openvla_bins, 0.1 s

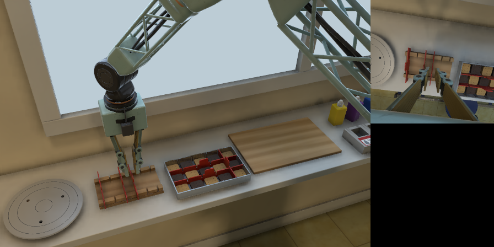R -170 135 1134, 2 80 60, 95 -21 25, 20. Camera 873, -1 -80 -60

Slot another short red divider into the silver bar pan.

128 128 128 128 128 128 29
